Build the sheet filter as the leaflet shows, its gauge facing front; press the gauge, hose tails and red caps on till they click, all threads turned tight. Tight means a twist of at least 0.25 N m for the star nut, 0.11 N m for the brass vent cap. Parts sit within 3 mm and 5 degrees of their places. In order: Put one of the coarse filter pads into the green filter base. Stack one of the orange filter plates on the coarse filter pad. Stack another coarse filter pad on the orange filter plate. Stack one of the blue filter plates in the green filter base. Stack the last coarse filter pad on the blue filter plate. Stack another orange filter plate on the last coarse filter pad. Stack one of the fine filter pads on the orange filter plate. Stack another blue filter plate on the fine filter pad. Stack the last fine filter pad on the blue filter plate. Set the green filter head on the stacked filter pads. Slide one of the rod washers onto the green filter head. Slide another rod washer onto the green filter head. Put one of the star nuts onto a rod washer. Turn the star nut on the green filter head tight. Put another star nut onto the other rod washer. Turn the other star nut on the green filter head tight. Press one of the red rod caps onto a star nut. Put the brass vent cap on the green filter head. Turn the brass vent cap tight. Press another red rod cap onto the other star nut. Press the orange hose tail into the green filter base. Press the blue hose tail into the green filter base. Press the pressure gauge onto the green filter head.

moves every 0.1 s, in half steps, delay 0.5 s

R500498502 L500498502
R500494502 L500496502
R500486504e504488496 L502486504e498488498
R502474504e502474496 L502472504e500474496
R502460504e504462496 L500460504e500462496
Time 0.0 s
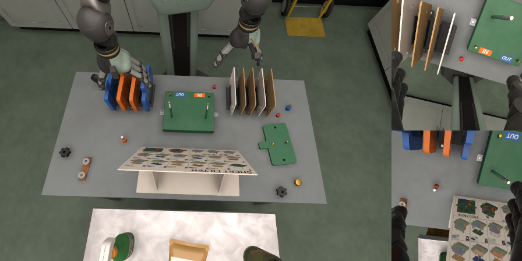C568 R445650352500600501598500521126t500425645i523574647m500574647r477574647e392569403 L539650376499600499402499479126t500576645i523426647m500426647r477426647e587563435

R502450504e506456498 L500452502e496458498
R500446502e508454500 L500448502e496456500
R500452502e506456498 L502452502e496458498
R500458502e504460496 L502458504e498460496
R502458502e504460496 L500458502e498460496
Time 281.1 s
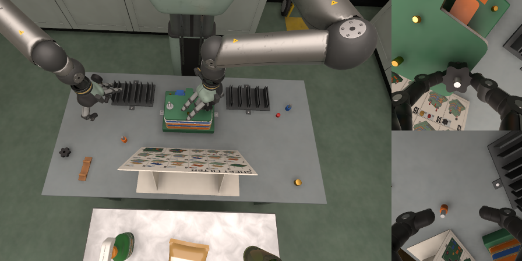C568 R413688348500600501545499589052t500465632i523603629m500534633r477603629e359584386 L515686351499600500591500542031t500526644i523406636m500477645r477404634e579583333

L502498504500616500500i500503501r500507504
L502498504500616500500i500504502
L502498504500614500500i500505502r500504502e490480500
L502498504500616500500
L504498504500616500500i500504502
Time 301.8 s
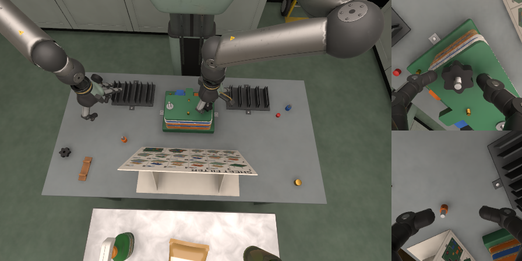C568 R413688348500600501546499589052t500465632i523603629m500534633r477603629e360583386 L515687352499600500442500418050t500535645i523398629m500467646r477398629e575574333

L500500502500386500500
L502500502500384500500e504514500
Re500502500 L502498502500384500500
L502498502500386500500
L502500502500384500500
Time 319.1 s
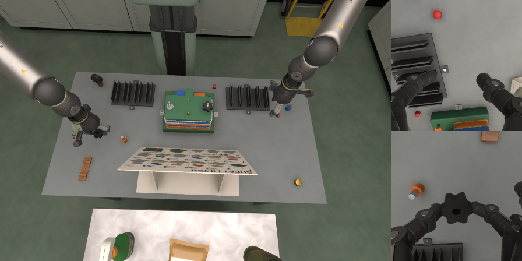C568 R410700329500600501400500493032t500474644i523578645m500524646r477578645e359586364 L582687352500600499476499403050t500535645i523397629m500467646r477398630e619587409

R603460538500434500500e587468461
R601460539502434500500e593468465
R601462539502434500500e597464473
R599462537500436498500e603460482
R593464535500440498500
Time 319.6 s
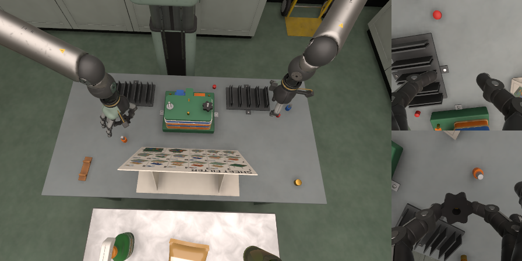C568 R438690339500600501424500435032t500474644i523578645m500524646r477578645e374580353 L582687352500600499476499403050t500535645i523397629m500467646r477398630e619587409

R579468529500450500500
R559482524500460500500
R537498517500474498500
R520504509502486498500
R508502506502494498500
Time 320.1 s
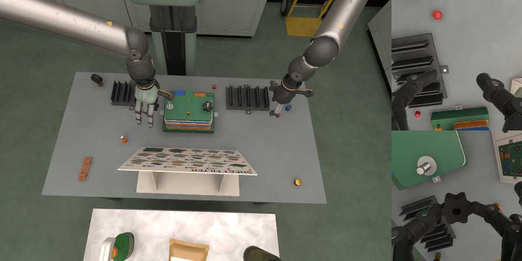C568 R466679350499600501476500403032t500474644i523578645m500524646r477578645e400570345 L582688352500600499476499403050t500535645i523397629m500467646r477398630e619587409

R500500502
hold
hold
hold
hold
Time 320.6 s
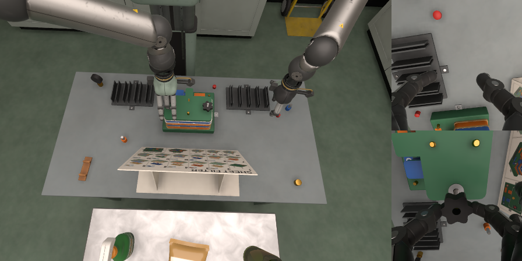C568 R478677354499600501503501400032t500474644i523578645m500524646r477578645e415567344 L582687352500600499476499403050t500535645i523397629m500467646r477398630e619587409

hold
R496500502
hold
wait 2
R496502504498500502500
R496506504496500502500
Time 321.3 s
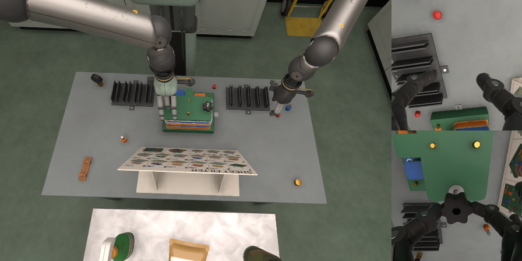C568 R478677354500600501504501400032t500474644i523578645m500524646r477578645e415567344 L582687352500600499476499403050t500535645i523397629m500467646r477398630e619587409

R498508502496500500500
R498510502
R498510502
R498510502
hold
hold
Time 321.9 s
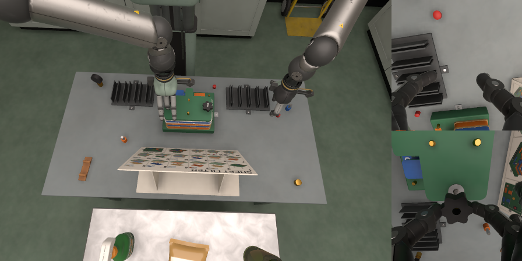C568 R478678354499600500504500400032t500474644i523578645m500524646r477578645e416567344 L582687352500600499476499403050t500535645i523397629m500467646r477398630e619587409

hold
R496512502
R496524502
R498526502
R498520502
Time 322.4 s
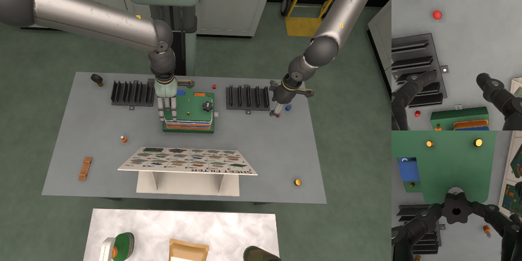C568 R478681354499600499503499400032t500474644i523578645m500524646r477578645e416569344 L582687352500600499476499403050t500535645i523397629m500467646r477398630e619587409

R498510502
hold
R498500502
hold
R498500502500508500500
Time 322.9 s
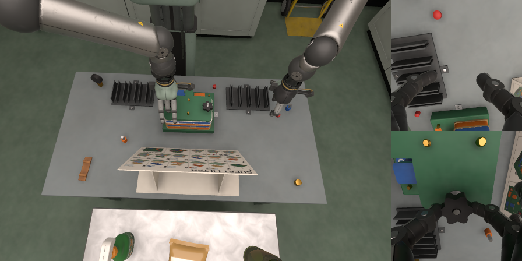C568 R478686354499600499504499400032t500474644i523578645m500524646r477578645e417572343 L582687352500600499476499403050t500535645i523397629m500467646r477398630e619587409

R498500502500546500500
R498500502500586500500
R498500502500606500500
R498500504498610500500
R498500504498608500500
R498500504500610500500e494520498
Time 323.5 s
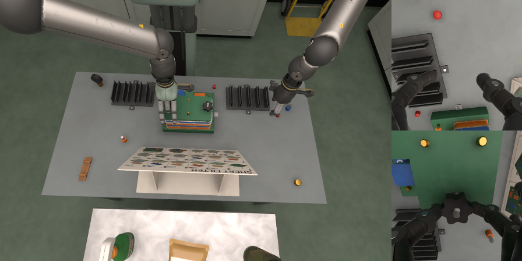C568 R478686354499600499501499400032t500474644i523578645m500524646r477578645e417573343 L582687352500600499476499403050t500535645i523397629m500467646r477398630e619587409

R498500504500608498500
R498500504500610500500e494510498
R498500504500610500500e502498500
R498500504500608500500
R498498504500610500500e496508500
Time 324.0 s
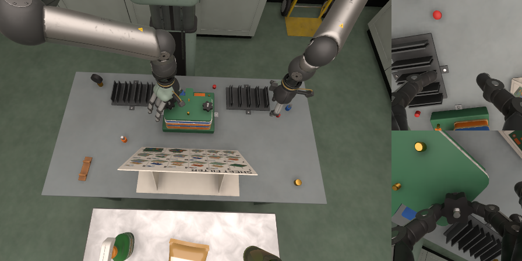C568 R478686354498600500420499440032t500474644i523578645m500524646r477578645e415581342 L582688352500600499476499403050t500535645i523397629m500467646r477398630e619587409

R498500504500608500500e502496500
R498500504500608500500
R500498504500608500500e498506500
R500498502500608500500e502496500
R500500502500608500500
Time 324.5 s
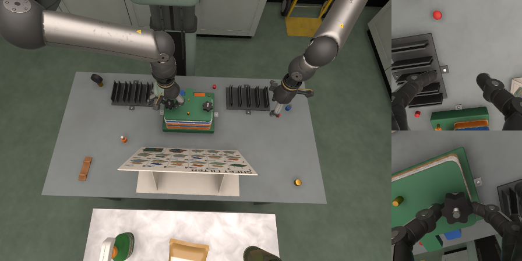C568 R478686354499600502407498538032t500474644i523578645m500524646r477578645e413583342 L583688352500600499476499403050t500535645i523397629m500467646r477398630e619587409

R500500502500610498500e494514500 Le500500496
R500498502500610498500e500498500 Le500504496
R500498502500610500500
R500498502500608500500e498508498
R500498502500608498500e502494500 Le500500496
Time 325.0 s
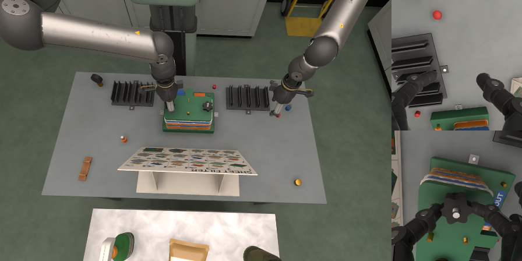C568 R478687354500600502484498599032t500474644i523578645m500524646r477578645e413583342 L582687352500600499476499403050t500535645i523397629m500467646r477398630e619587409

R500500502500608498500
R500498502500608500500e502498498
R500498502500608500500e508490500
R500500502500608500500
R500498502500608498500e504496500 Le500502496
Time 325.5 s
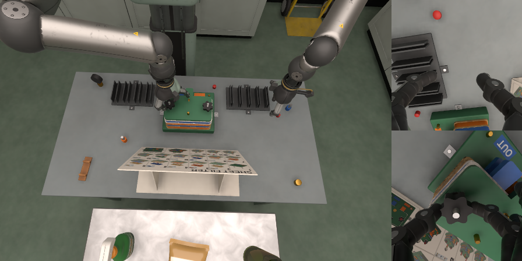C568 R478687354501600501577498563032t500473644i523578645m500523646r477578645e411585342 L582687352500600499476499403050t500535645i523397629m500467646r477398630e619587409

R498498502498610498500e504492500
R498500502498604498500
R500498502500566500500
hold
hold
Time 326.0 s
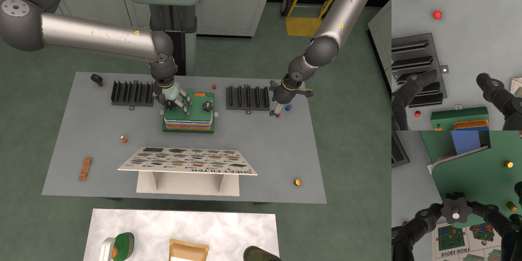C568 R478687354501600500594499467032t500473645i523578645m500523646r477578645e412585342 L582688352500600499476499403050t500535645i523397629m500467646r477398630e619587409

hold
Rt500507498m500489497
Rt500499500m500499500
Rm500501500
hold
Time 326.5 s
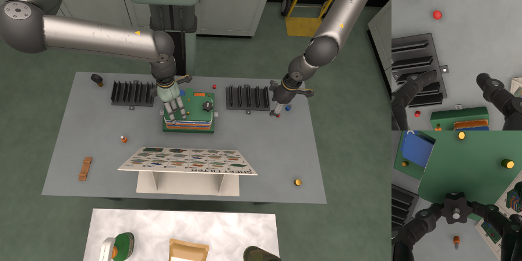C568 R478687354500600499551499414032t500473645i523578645m500523646r477578645e412586342 L582687352500600499476499403050t500535645i523397629m500467646r477398630e619587409

R498500502t500499500m500501500
hold
Rt500495500i500502499m500505500r500502499
Rt500493500i500512494m500508500r500512494
Ri500517491m500507500r500517490
Rt500497500r500516490
Ri500513491r500513491
Ri500508493r500509493
R498498502500474500500i500506494r500506495
R498498504500428500500i500505496e506480500
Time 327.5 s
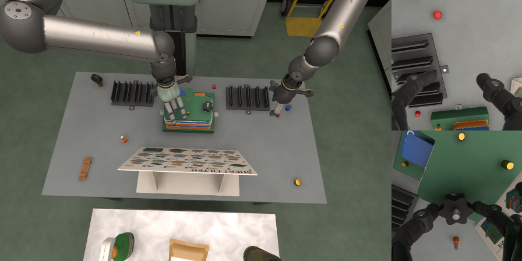C568 R478687354500600499551499414043t500468645i523580644m500529646r477581644e412586342 L582687352500600499476499403050t500535645i523397629m500467646r477398630e619587409

R498498504502396500500r500504496
R498498504502386502500r500504496
R498496504500386502500e516472501
R498496502500384500500
R498498504502384500500e518468503
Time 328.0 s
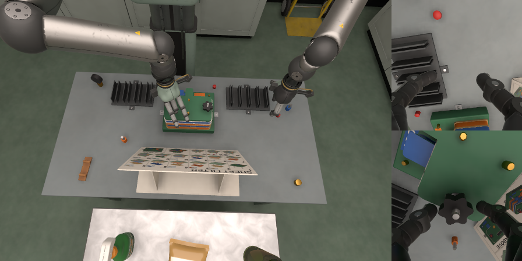C568 R478687354500600499557499418050t500465645i523599632m500533646r477600632e412585342 L582687352500600499476499403050t500535645i523397629m500467646r477398630e619587409

R498498504500384502500
R498498502500384500500
R496500502500386500500
R496498502500388500500e516470505
R498498504500388500500
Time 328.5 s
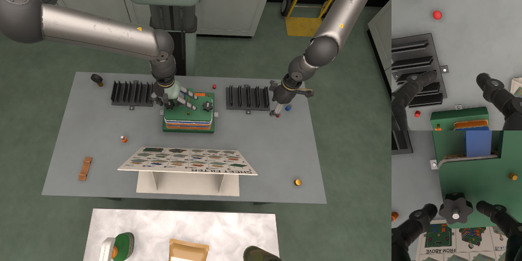C568 R478686354500600500600500508050t500465645i523603629m500533646r477599632e415578342 L582688352500600499476499403050t500535645i523397629m500467646r477398630e619588409

R498498502500384500500
R498498502500384500500e520472507
R496498502500384500500
R496498502500386500500e526470511
R496500500500386500500
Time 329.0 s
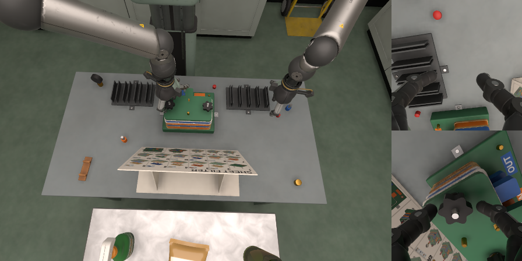C568 R478687355500600501539500592050t500465645i523603629m500533646r477599632e419570343 L582688352500600499476499403050t500535645i523397629m500467646r477398630e619587409

R498500500500386500500
R498498502500386500500e526472513
R498498502500384500500e516484507
R498498502500384500500e508492504
R498498502500384500500e498504498
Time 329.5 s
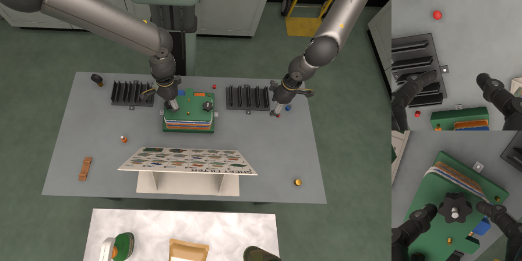C568 R478686355499600501435499576050t500465645i523603629m500533646r477599632e425562346 L582687352500600499476499403050t500535645i523397629m500467646r477398630e619587409

R496498502500386500500
R498500500502386500500e494506496
R498500500500410500500
R498500502500458500500
R498498504500488500500
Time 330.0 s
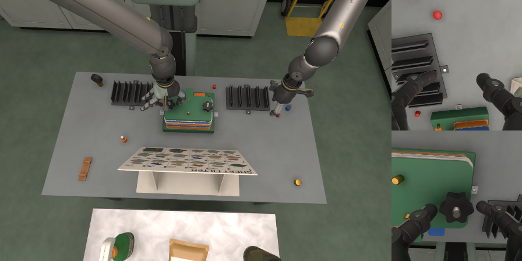C568 R478687355499600501402499479050t500465645i523603629m500533646r477599632e430556348 L583687352500600499476499403050t500535645i523397629m500467646r477398630e619587409

hold
R498498502
Rt500503500m500497500r500503497
Rt500507500m500493500
Rt500510500m500490500
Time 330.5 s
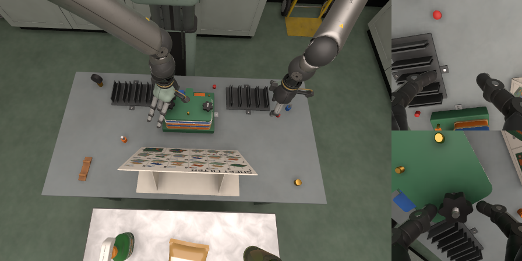C568 R477687354499600501451500413050t500465645i523603629m500533646r477599632e429556348 L582687352500600499476499403050t500535645i523397629m500467646r477398630e619587409

Rt500502500m500496500
Rt500512497i500497502m500483495r500502498
Rt500504499i500499500m500493498r500504497
Rt500516495i500496503m500478492r500502499
Rt500525491i500495504m500464484r500499501
R498498502500526500500t500529488i500494505m500460479r500495504
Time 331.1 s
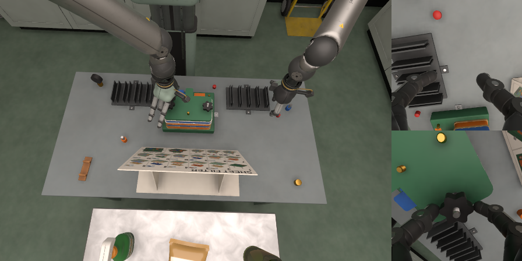C568 R477687354499600501451501413040t500470645i523603629m500528646r477599633e429556348 L582687352500600499476499403050t500535645i523397629m500467646r477398630e619587409

R498498502500572500500i500494505m500459479r500494505
R498498504498604500500i500493505r500493505
R498498502498614500500i500493504r500494504
R498498502500614500500i500493504
R498498504500614498500i500493504r500495503
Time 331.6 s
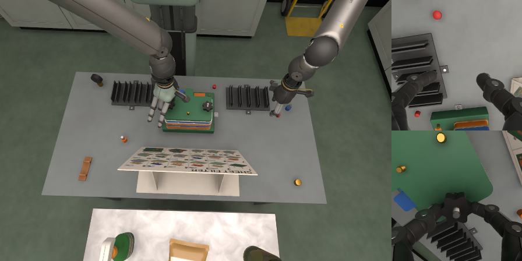C568 R477687354499600501451501413032t500474644i523599632m500523646r477599632e429556348 L582687352500600499476499403050t500535645i523397629m500467646r477398630e619587409

R498498504498616500500t500528488i500494503r500494503e484524493
R498498504500616500500i500494503
R498498504500616500500i500495503r500495503
R498498504500614500500i500496502r500495503
R498498504498616500500i500496502r500495502e486526494
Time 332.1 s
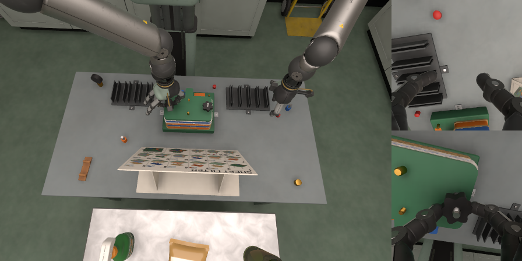C568 R478687354499600501401499484031t500474644i523589639m500523646r477590639e423564345 L582687352500600499476499403050t500535645i523397629m500467646r477398630e619587409

R498498504498614500500r500498501
R498498504500616500500r500499500
R498498504500618498500i500499501r500498501e484526497
R498498504500614498500
R498498504500614500500
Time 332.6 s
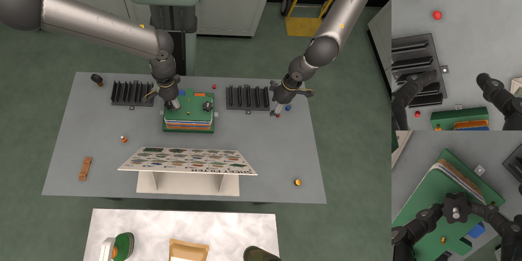C568 R478687354499600501440499580031t500474644i523581643m500523646r477583643e418572343 L583688352500600499476499403050t500535645i523397629m500467646r477398630e619587409

R498498504500616500500
R498498504500616500500e496524500 Le500502496
R500498504500614500500e504500500
R500498504498614500500e506498500
R500498504498616500500e502502498
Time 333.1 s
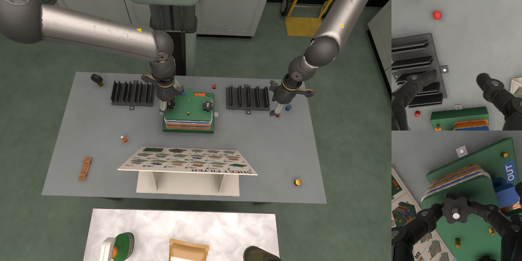C568 R478687354500600501544499590031t500474644i523578645m500523646r477579645e414579342 L582687352500600499476499403050t500535645i523397629m500467646r477398630e619587409

R500496504500614498500e504494500 Le500502496
R500498504500614498500
R500498504500614500500e498516498
R500496502500590500500
R500496504500544500500
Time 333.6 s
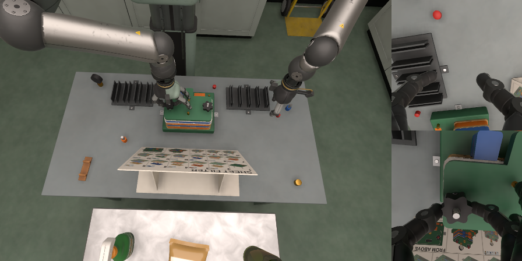C568 R478687354500600500600500502031t500474644i523578645m500523646r477578645e413584342 L582687352500600499476499403050t500535645i523397629m500467646r477398630e619587409

hold
hold
Rt500522492m500468486
Rt500508498m500488497
Rt500499500m500500501
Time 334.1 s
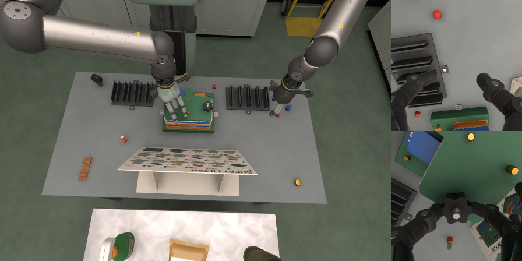C568 R478687354500600500555500417031t500474644i523578645m500523646r477578645e412586342 L582688352500600499476499403050t500535645i523397629m500467646r477398630e619588409

R500498502m500501500
Rt500499500
Rm500500499
Rt500498500m500502500
R498498502t500493500i500508496m500507500r500508496
Rt500492500i500515491m500508500r500514492
Ri500519488m500506500r500519488
Rt500498500i500515490r500516489
Ri500511492r500512491
R498498502500492500500i500506495
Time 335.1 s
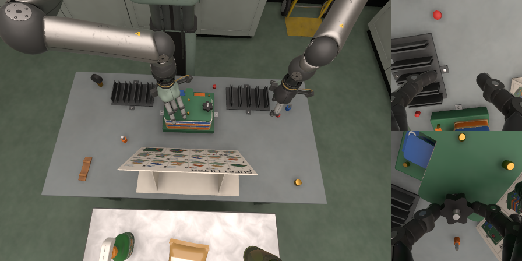C568 R478687354500600500551500414038t500471645i523578645m500526646r477578645e412586342 L582687352500600499476499403050t500535645i523397629m500467646r477398630e619588409

R498498502500452500500i500504497r500504497
R498500504500408500500r500502498e510476500
R498500504500390500500r500501499
R498498502500386500500
R498498502500384500500e512474502
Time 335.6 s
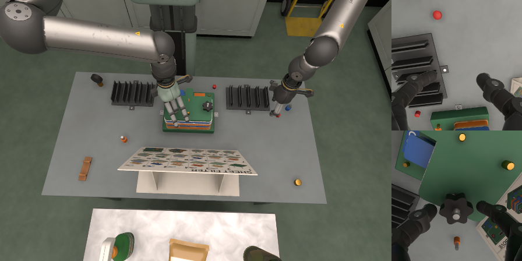C568 R478687354500600500552500414050t500465645i523599632m500533646r477599632e412586342 L582687352500600499476499403050t500535645i523397629m500467646r477398630e619588409

R498498504500384500500 Le500494494
R498498504500384500500
R498498502500384500500
R496500502500384500500e518472505
R498498502500386500500
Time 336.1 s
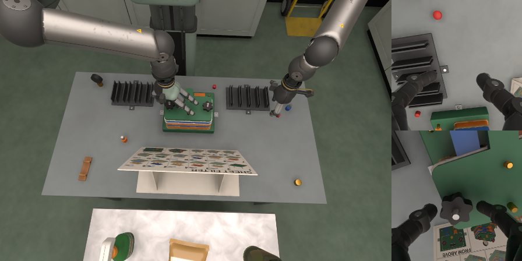C568 R478687354500600500599500486050t500465645i523602629m500533646r477600632e414581342 L583687352500600499476499403050t500535645i523397629m500467646r477398630e619588409

R498498502500384500500
R496498504500386500500
R496498504500386500500e522470507
R496498500500386500500
R498500500500386500500
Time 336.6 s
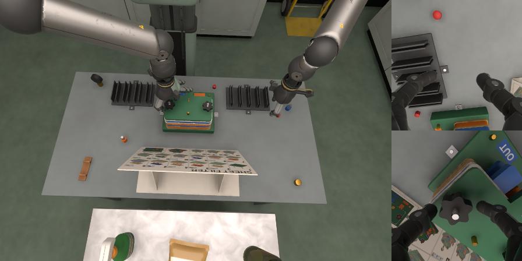C568 R478687355500600500557500582050t500465645i523602629m500533646r477599632e418573343 L582688352500600499476499403050t500535645i523397629m500467646r477398630e619587409

R498500502500386500500e522472509
R498498502500386500500
R498498502500384500500
R498498502500384500500e528470513
R496498502500386500500e518482509
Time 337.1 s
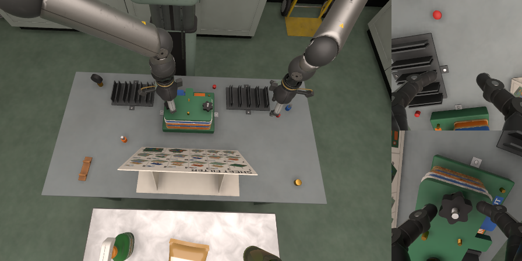C568 R478687355500600501454499589050t500465645i523602629m500533646r477599632e422565345 L582687352500600499476499403050t500535645i523397629m500467646r477398630e619587409

R496498502500386500500e506494504
R498498500500384500500e494508496
R498498500500386500500
R498500502500394500500e500504498
R498500502500434500500
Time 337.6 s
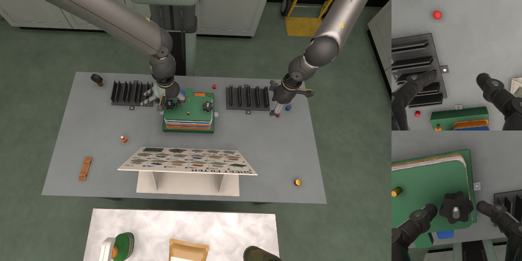C568 R477687355499600501400499501050t500465645i523602629m500533646r477599632e429557348 L582687352500600499476499403050t500535645i523397629m500467646r477398630e619587409

R498500502500478500500e494510496
hold
hold
Rt500501500m500499500
Rt500505500m500495500
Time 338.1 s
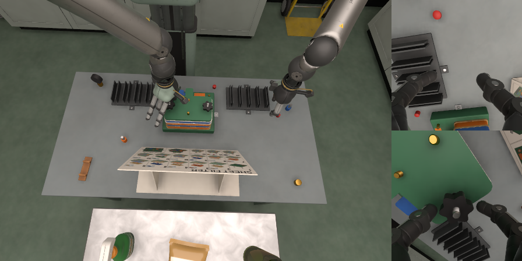C568 R477687354499600501447500415050t500465645i523602629m500533646r477599632e429557348 L582687352500600499476499403050t500535645i523397629m500467646r477398630e619587409

Rt500508500m500492500
Rt500511500m500489500
Rt500504499m500494499
Rt500512497i500498502m500481494r500501499
Rt500522492i500495504m500468486r500498502
Rt500528488i500492506m500460479r500495504
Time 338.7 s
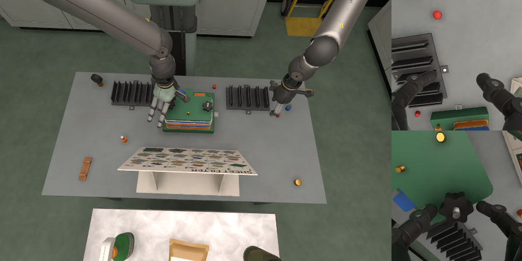C568 R477687354499600501451500413048t500466645i523602629m500532646r477599632e428558348 L582687352500600499476499403050t500535645i523397629m500467646r477398630e619588409

R498498502500508500500i500493506r500494505
R498498502500548500500t500529488i500494505m500460479r500494505
R498496502500592498500i500493505r500495504
R498496502500612498500
R498498502500616500500e482526491
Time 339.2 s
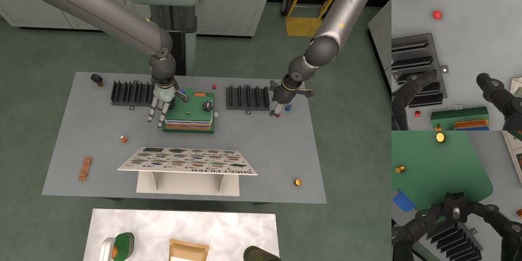C568 R477687354499600501451500413032t500474644i523599632m500523646r477598634e428558348 L582687352500600499476499403050t500535645i523397629m500467646r477398630e619588409

R498496502500616500500i500496502r500499501
R498496504498616500500i500495503
R498498504498614500500
R498498504500614498500i500495502e486526494
R498496504500616498500
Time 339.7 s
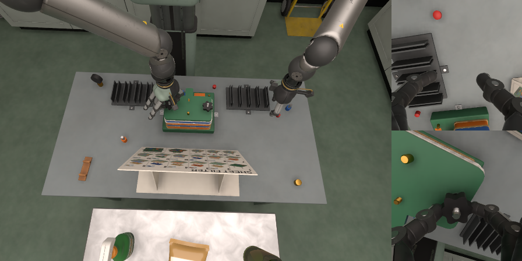C568 R478687354500600501407500463031t500474644i523589640m500523646r477590639e424563346 L582687352500600499476499403050t500535645i523397629m500467646r477398630e619588409

R498496504500618500500
R498496504500616500500i500496502
R498498504500612500500
R498498504498614498500e490528498
R498496504498618500500 Le500496494
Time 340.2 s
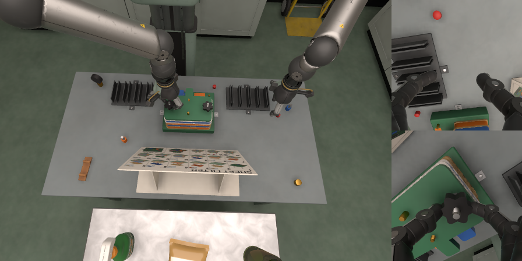C568 R478687355500600500424500565031t500474644i523582643m500523646r477588641e419570344 L582687352500600499476499403050t500535645i523397629m500467646r477398630e619587409

R498496504500614500500
R498498504500614498500
R498496504500614498500
R498496504500616500500e504500500 Le500502496
R498496504500614500500e510490500 Le500504496
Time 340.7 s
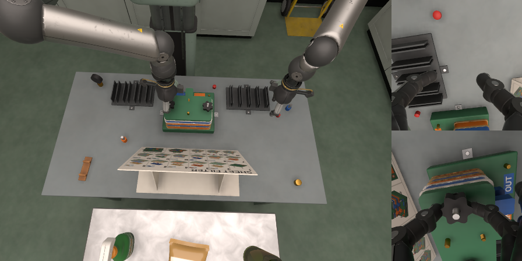C568 R478687354500600500524500597031t500474644i523578645m500523646r477588641e415579342 L582688352500600499476499403050t500535645i523397629m500467646r477398630e619588409

R500496504498616500500
R500496504500614500500e502498500
R500496504500616498500e502494500
R500496504500616500500
R500496504500608500500
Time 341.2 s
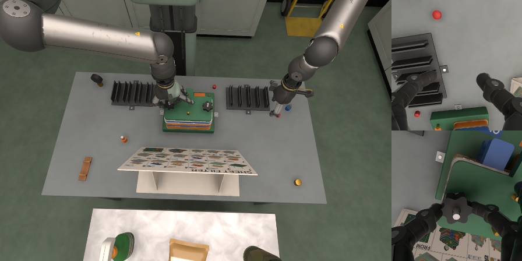C568 R478687354500600501597500524031t500474644i523578645m500523646r477588641e413584342 L582687352500600499476499403050t500535645i523397629m500467646r477398630e619587409

R500498504500566500500e500510500
R500496504 Le500496492
R500496504500504500500
hold
hold
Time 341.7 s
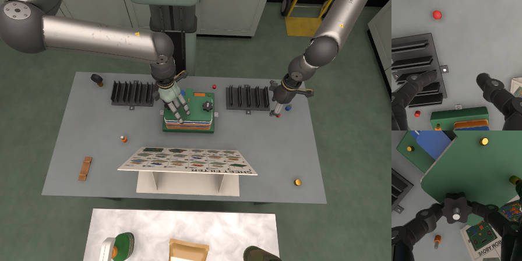C568 R478687354500600500567500426031t500474644i523579645m500523646r477588641e412586342 L582687352500600499476499403050t500535645i523397629m500467646r477398630e619588409

Rt500522492m500468486r500501500
Rt500508498m500488497
Rt500499500m500500501
Rm500501500
Rt500499500r500499501
Rm500500499r500498502
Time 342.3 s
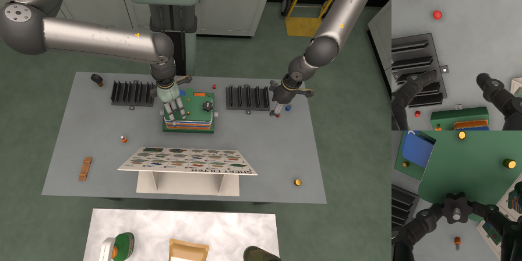C568 R478687354500600500550500414031t500474644i523578645m500523646r477588641e412587342 L582688352500600499476499403050t500535645i523397629m500467646r477398630e619587409

Rt500497499m500502499r500499501
Rt500493500i500508496m500507500r500505497
Rt500491500i500514492m500507500r500508494
Rt500495501i500517489r500510493
Ri500515489r500507495
